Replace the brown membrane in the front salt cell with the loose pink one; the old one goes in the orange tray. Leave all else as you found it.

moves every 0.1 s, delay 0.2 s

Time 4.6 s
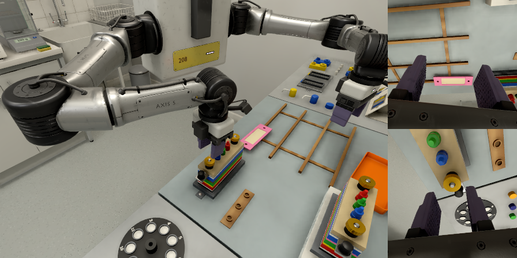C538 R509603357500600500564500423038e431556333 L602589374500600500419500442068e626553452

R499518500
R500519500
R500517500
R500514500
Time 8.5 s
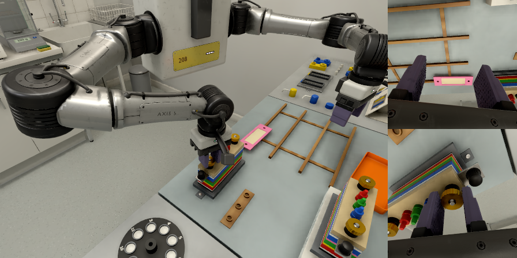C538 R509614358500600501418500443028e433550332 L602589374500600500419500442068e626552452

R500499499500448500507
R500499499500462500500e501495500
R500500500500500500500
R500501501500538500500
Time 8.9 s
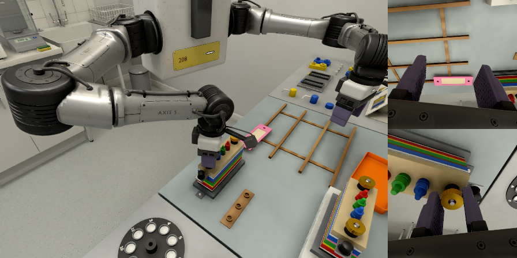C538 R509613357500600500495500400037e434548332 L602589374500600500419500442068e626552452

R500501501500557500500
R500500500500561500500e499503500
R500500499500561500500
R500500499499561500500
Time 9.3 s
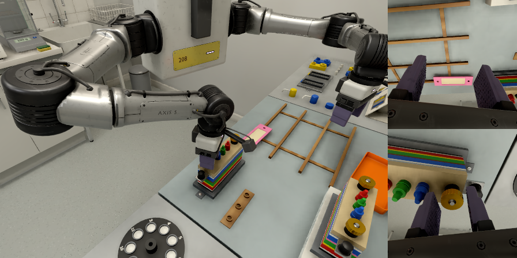C538 R509614357500600500446500416038e433550332 L602589374500600500419500442068e626552452

R500500500499560500500
R500500501500560500500e499502500
R500500500500561500500
R500500500500561500500
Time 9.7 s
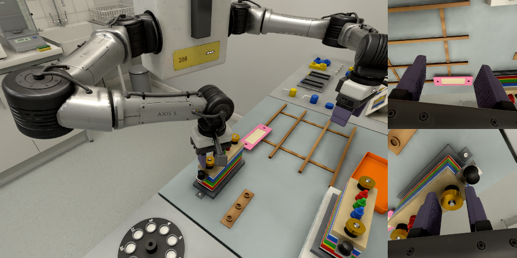C538 R509614357500600500401500488035e433552332 L602589374500600500419500442068e626551452

R500501500500560500500
R500500500500560500500e498502500
R500500500499561500500
R500500500499561500500
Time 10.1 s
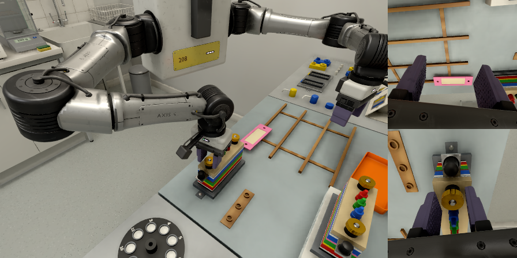C538 R509614357500600500421500561035e432553333 L602589374500600500419500442068e626551452

R500501500500561500500
R500500500500561500500e498504500
R500500500500560500500
R500500500500560500500e499502500
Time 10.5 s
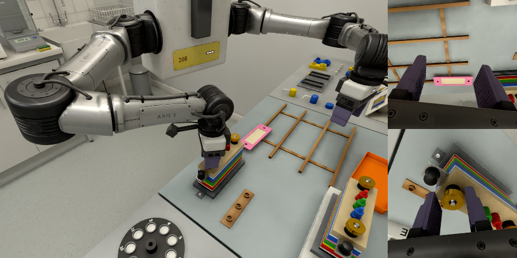C538 R509614357500600500497500600035e432555333 L602589374500600500419500442068e626551452

R500500500500561500500
R500500500500561500500
R500500500500561500500
R500500500500560500500e500504501
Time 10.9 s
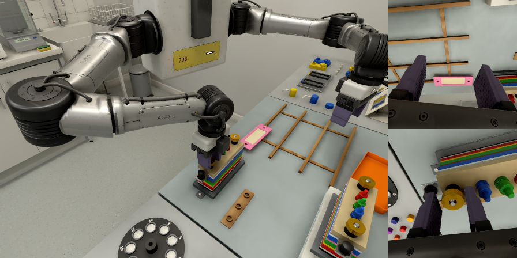C538 R509614357500600500575500566035e432556333 L602589374500600500419500442068e626552452

R500500500500560500500
R500500500499557500465
R500501500499541500500e500503500
R500500501500518500500
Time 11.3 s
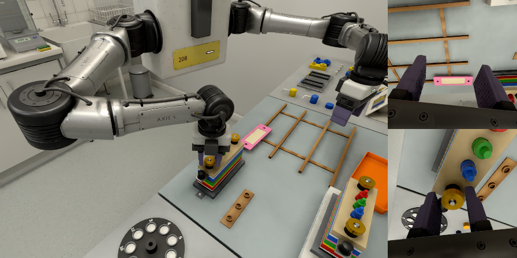C538 R509614357500600501599500484035e432559333 L602588374500600500419500442068e626551452

R500500500500485500500
R500500499500456500500
R500500500500442500500e500493499
R500500500500439500500
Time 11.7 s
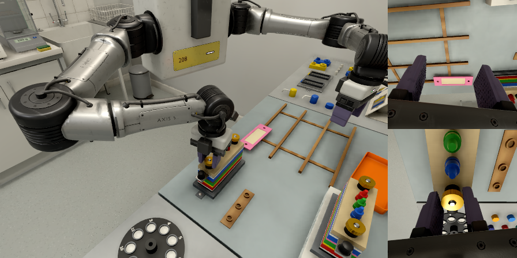C538 R509614357500600500591500458029e432560333 L603589374500600500419500442068e626552452

R500500500500439500500
R500500499501440500500
R500500499501440500500e499492499
R500500499500439500500
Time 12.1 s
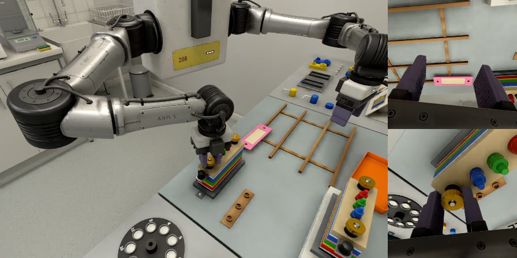C538 R509614357500600500591500542029e432557333 L602589374500600500419500442068e626551452

R500500500500439500500
R500500500500439500500
R500500500500439500500
R500500499500440500500e499494499
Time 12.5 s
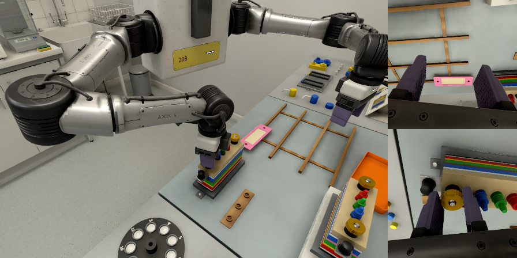C538 R509614357500600500526500597029e432555333 L602589374500600500419500442068e626551452

R500500499501440500500
R500500500501439500500
R500500500500439500500e502494500
R500500500500439500500
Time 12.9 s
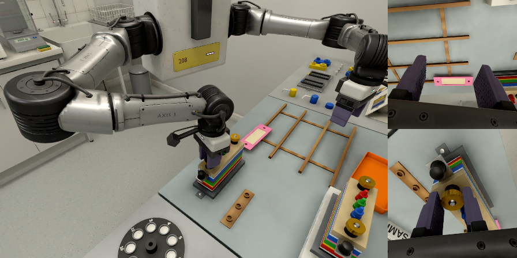C538 R509614357500600500433500574029e432553332 L602589375500600500419500442068e626552452

R500500499500439501500
R500500499500440501500
R500500499500440500500e502495500
R500500499500440500500
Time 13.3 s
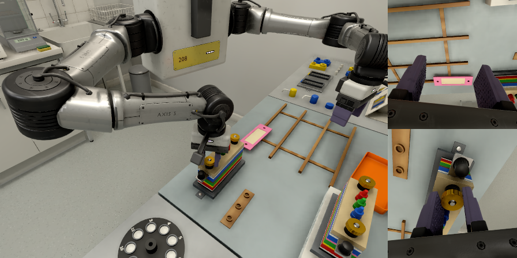C538 R509614357500600500400500506029e433552332 L602589374500600500419500442068e626551452

R500499499500439501500
R500499499500439500500
R500499499500439500500e501494499
R500499499500443500510
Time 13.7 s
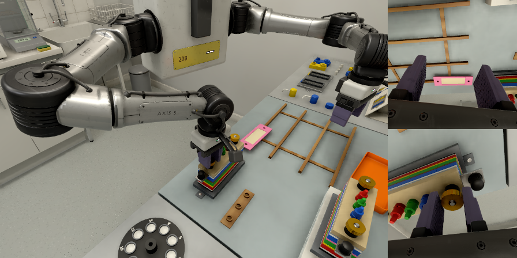C538 R509614357500600500440500420029e433550332 L602589374500600500419500442068e626551452

R500500499500459500506
R500500499500478500500
R500500499500491500500
hold
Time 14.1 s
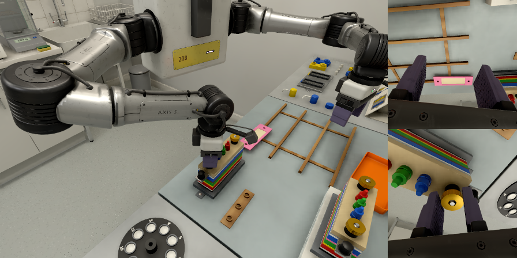C538 R509614357500600500502500400029e434548332 L602589374500600500419500442068e626551452

hold
hold
hold
hold
R500500501500524500500
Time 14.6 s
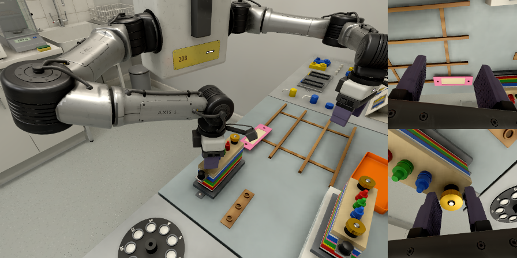C538 R509614357500600500510500400035e434548332 L602589374500600500419500442068e626551452

R500500501500549500500e500502500
R500500500500560500500
R500499500500560500500
R500500500500560500500e499503500
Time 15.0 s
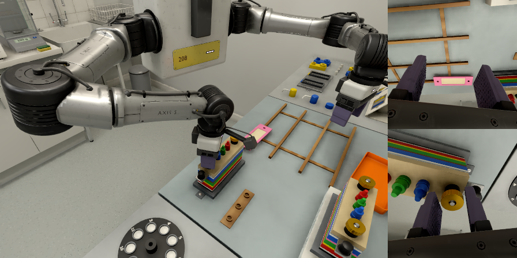C538 R509614357500600500466500406035e434549332 L602589374500600500419500442068e626551452

R500500500499560500500
R500500500499560500500
R500500500500560500500e499502500
R500501500500560500500
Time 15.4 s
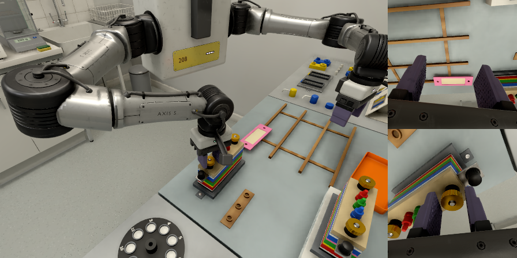C538 R509613357500600500406500466035e433551332 L602589374500600500419500442068e626552452

R500500500500560500500
R500500501500561500500
R500500500500561500500e499502500
R500501500500560500500
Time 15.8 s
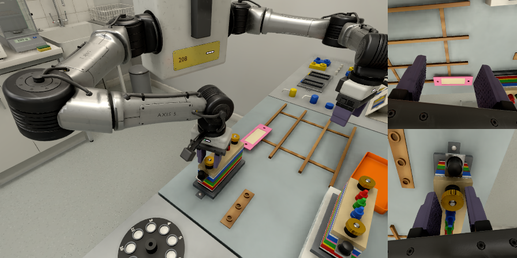C538 R509614357500600500414500551035e433552332 L602589374500600500419500442068e626551452

R500500500500560500500
R500500500500561500500
R500500500500561500500e498503500
R500500500500560500500
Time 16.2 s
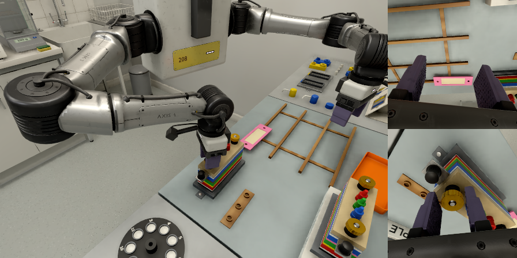C538 R509614357500600500485500599035e432554333 L602589374500600500419500442068e626551452

R500500500500560500500
R500500500500560500500
R500501500500560500500e498502500
R500500500500560500500
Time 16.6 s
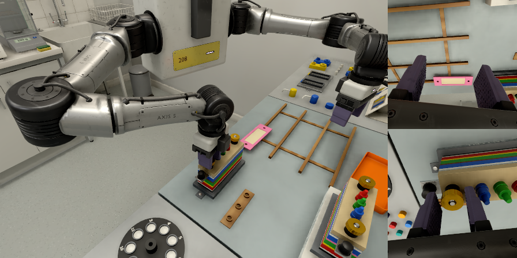C538 R509614357500600500574500567035e432557333 L602589374500600500419500442068e626552452

R500500500500561500500
R500500500500560500500
R500500500500557500465
R500500500499541500500e500501500
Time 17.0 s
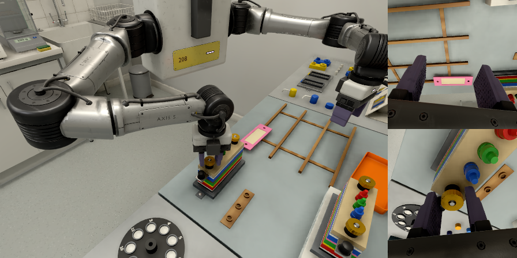C538 R509614357500600500600500496035e432558333 L602589374500600500419500442068e626551452

hold
R500500500500484500500
R500500500501456500500
R500500500500442500500
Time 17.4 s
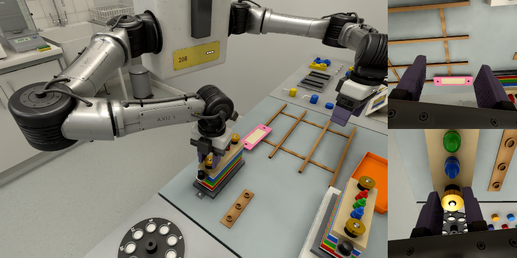C538 R509614357500600500589500454029e432559333 L602589374500600500419500442068e626551452

R500500500500440500500e501493499
R500500500500440500500
R500500500500439501500
R500500500500439501500
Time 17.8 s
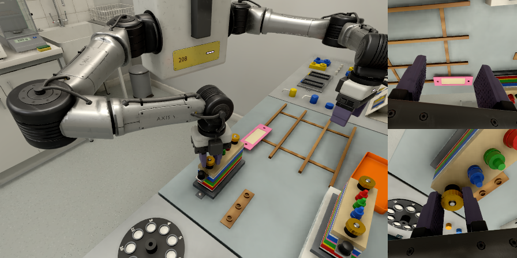C538 R509614357500600500590500543029e432557333 L602589374500600500419500442068e626552452

R500500500500440500500e501492499
R500500500500440500500
R500500500500439501500
R500500500500439501500
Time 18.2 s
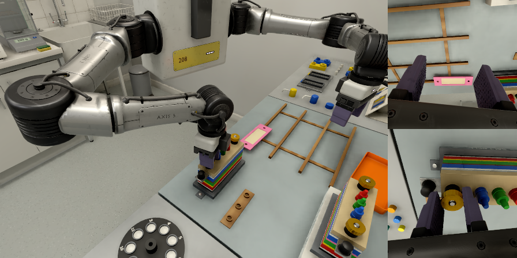C538 R509614357500600500524500597029e432555333 L602589374500600500419500442068e626552452

R500500500500439500500
R500500500500439500500e502495500
R500500500500439500500
R500500500500440500500
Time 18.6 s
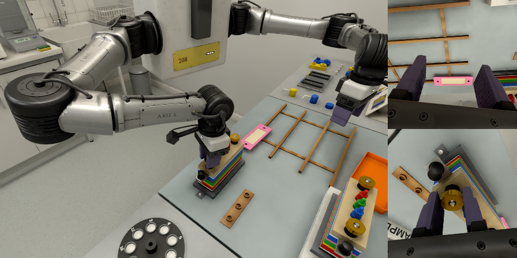C538 R509614357500600500449500586029e432554333 L602589374500600500419500442068e626552452

R500500500500440500500e502495500
R500500500500439500500 Le500502500
R500500500500439500500
R500500500500439500500e501493499
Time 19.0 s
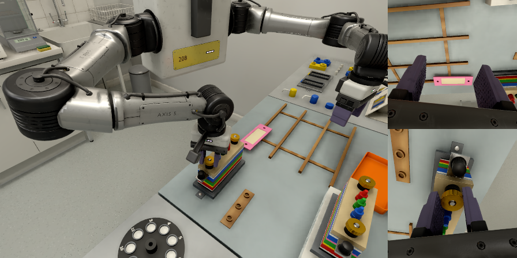C538 R509614357500600500400500505029e433551332 L602589374500600500419500442068e626551452

R500500500500439501500
R500500500500439501500
R500500500500439501500
R500500500500439500500
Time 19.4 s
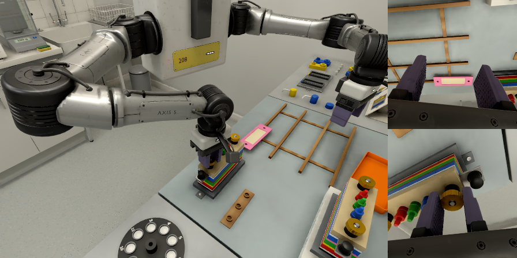C538 R509614357500600500425500433029e433550332 L602589374500600500419500442068e626552452

R500500500500443500510e502494500
R500500500500459500506
hold
R500500500500516500500
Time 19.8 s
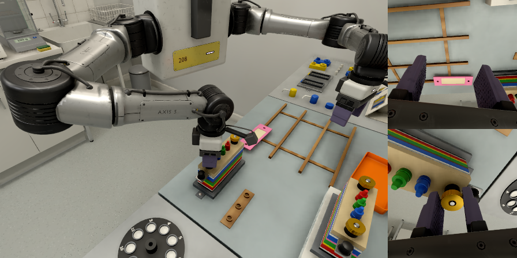C538 R509614357500600500504500400029e434548332 L602589374500600500419500442068e626552452

R500500500500544500500
R500500500500558500500
R500500500500560500500e500503500
R500500500500560500500
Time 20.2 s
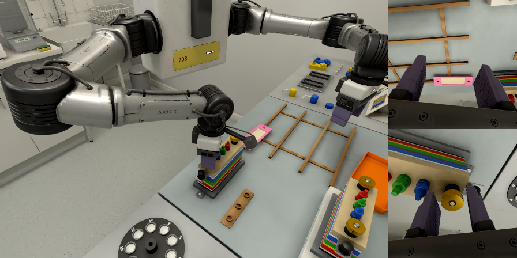C538 R509614357500600500457500410035e433550332 L602589374500600500419500442068e626552452

R500500500500561500500
R500500500500561500500e499502500
R500500500500561500500
R500500500500560500500
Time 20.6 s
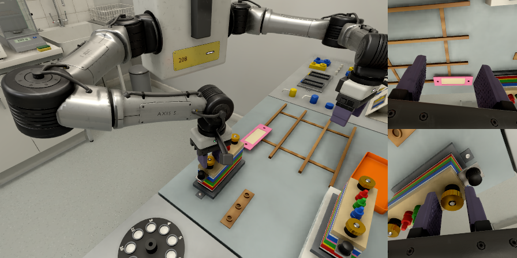C538 R509614357500600500403500476035e433551332 L602589374500600500419500442068e626552452

R500501500500560500500
R500501500500560500500e499502500
R500500500500561501500
R500500500500561501500
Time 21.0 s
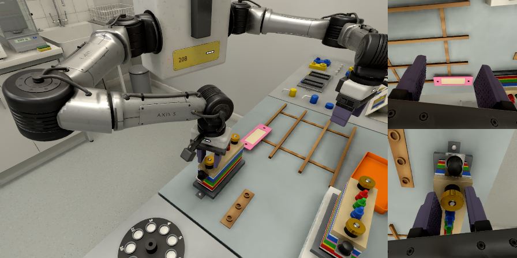C538 R509614357501600500413500550035e433552332 L602589374500600500419500442068e626552452

R500500500500561500500
R500500500499560500500
R500500500500561500500e499502500
R500501500500561500500
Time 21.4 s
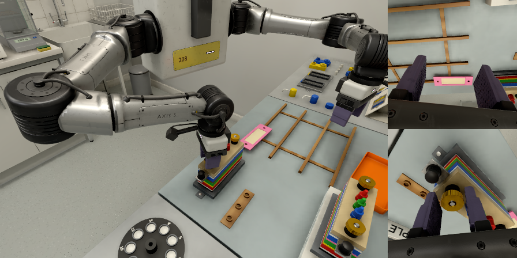C538 R509614357500600500484500599035e432554333 L603589374500600500419500442068e626552452

R500500500500561500500
R500500501500560500500
R500500500500560500500e500505501
R500500500500560500500
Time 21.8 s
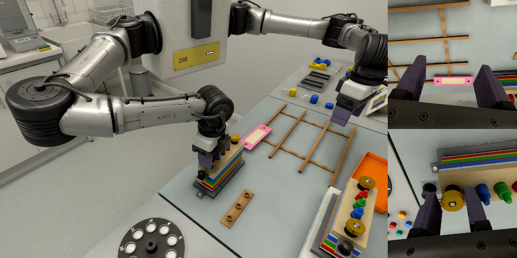C538 R509614358500600500574500567035e432557333 L602589374500600500419500442068e626552452

R500500500499561500500e499502500
R499501500500561500500
R500500500500558500465
R500500500500541500500
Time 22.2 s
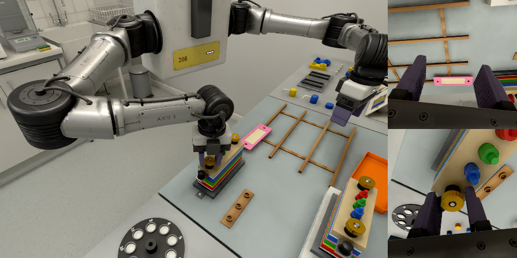C538 R509614358500600500599500486035e432558333 L602589374500600500419500442068e626552452

R500500500500522500500
R500500500500509500500
hold
hold
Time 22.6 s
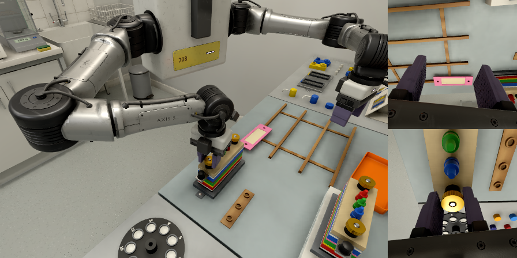C538 R509614357500600500585500448029e431560333 L603589374500600500419500442068e626552452

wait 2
R499500500500475500500e502495500
R499500500500451500500
R500500500500440500500
R500500500500439500500
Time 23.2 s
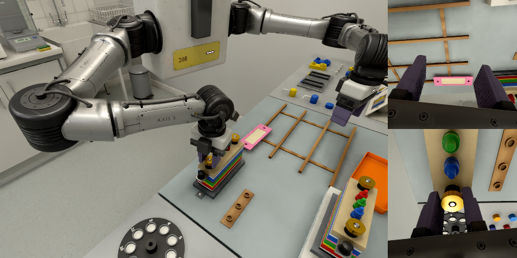C538 R509614358500600500595500468028e432559333 L603589374500600500419500442068e626552452

R500500500500440500500e501494499 L500500500
R500500500500440500500
R500500500500439500500
R500500500500439500500e500493499
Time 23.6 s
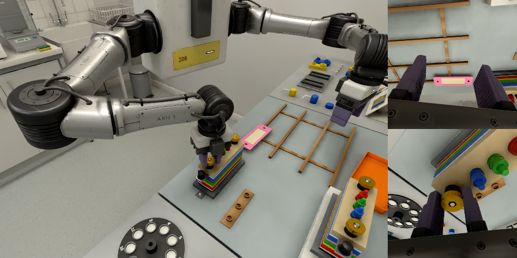C538 R509614358500600500590500543028e432557333 L602589374500600500419500442068e626552452

R500500500500440500500
R500500500500440500500
R500500500500439500500
R500500500500439500500e502495500
